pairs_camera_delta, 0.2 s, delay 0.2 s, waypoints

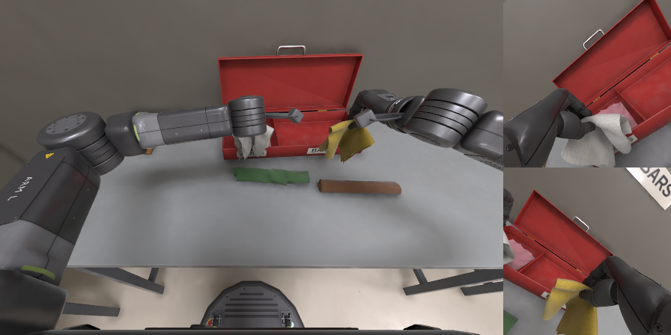R 268 -122 503, -2 27 96, -4 -96 27, 0, tips 14 37 126, 20 52 126, 3 52 127, -13 47 121, -28 48 109. L 5 -137 584, -1 32 95, 1 95 -32, 0, tips 15 -38 126, 23 -52 126, 4 -51 127, -13 -47 122, -27 -49 109. Base. Head 0 49. Camera 1397, 0 -64 -77

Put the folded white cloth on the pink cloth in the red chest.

R: position x=+0 y=+0 z=+0 grip=-1 thumb thumb_x=+3 thumb_y=+27 thumb_z=-11 index index_x=+0 index_y=-14 index_z=-5 middle middle_x=+1 middle_y=-10 middle_z=-5 ring ring_x=+0 ring_y=+0 ring_z=+0 little little_x=+0 little_y=+0 little_z=+0 | L: position x=+1 y=+1 z=+51 rotation rx=-2.3 ry=+0.2 rz=-0.1 thumb thumb_x=+2 thumb_y=-26 thumb_z=-11 index index_x=-3 index_y=+13 index_z=-5 middle middle_x=+1 middle_y=+9 middle_z=-5 ring ring_x=+0 ring_y=+0 ring_z=+0 little little_x=+0 little_y=+0 little_z=+0 | base forward=+0 left=+0 turn_left=+0.0
